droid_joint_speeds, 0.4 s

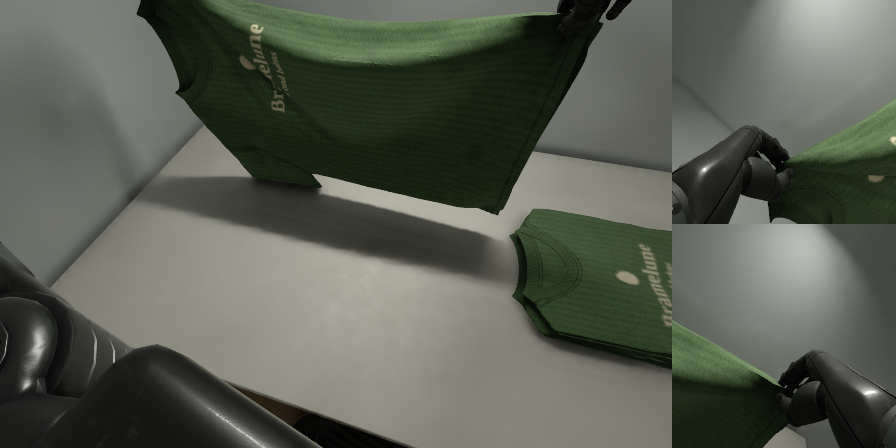R joints 106 21 -74 92 48 -78 60, 595 1 402, 43 8 -90, 88 17 44, 3, tips 16 42 122, 20 60 126, 4 59 124, -13 56 122, -28 56 109. L joints 92 87 -52 94 74 -66 17, 485 558 412, 43 9 -90, -88 -18 -44, 2, tips 17 -42 122, 21 -61 126, 4 -59 125, -13 -54 122, -27 -56 109. Torso joints 274. Base. Head 29 49. Camera 88 40 557, 54 31 -78, 48 -88 -3

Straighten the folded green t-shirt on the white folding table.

[-0.01, 0.10, -0.05, 0.26, 0.16, -0.15, 0.14, 1.00, 0.000, 0.000, 0.000, 0.000, 0.000, 0.000, 0.000, 0.000, 0.000, 0.000, 0.000, 0.000, 0.000, 0.000, 0.000, -0.07, 0.22, -0.04, 0.22, 0.14, -0.07, 0.06, 1.00, 0.001, -0.002, 0.000, 0.000, 0.000, 0.000, 0.000, 0.000, 0.000, 0.000, 0.003, -0.002, 0.000, 0.002, 0.000, -0.001, 0.000, 0.000, 0.000, 0.00, 0.00]
